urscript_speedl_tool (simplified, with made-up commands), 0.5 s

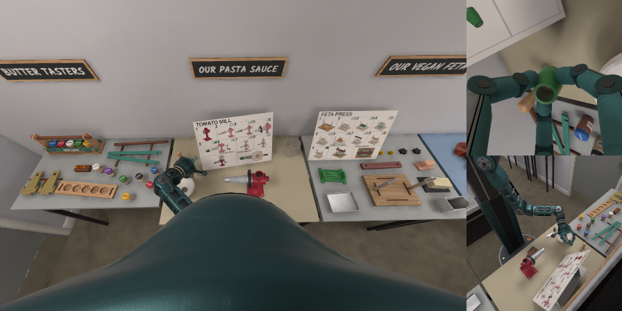R -217 778 402, -3 83 56, -71 38 -60, 23, tips 0 -16 151, 20 11 152, -19 11 151. Base. Camera 901, 0 86 51, 100 0 0

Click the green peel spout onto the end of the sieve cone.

speedl(in_tool([0.011, -0.021, -0.055, 0.37, -0.40, 1.05]), a=5)
rq_move(240)
set_thumb([0.000, 0.000, 0.000])
set_index([0.000, 0.000, 0.000])
set_middle([0.002, 0.002, 0.000])
set_base([0.000, 0.000, 0.000])
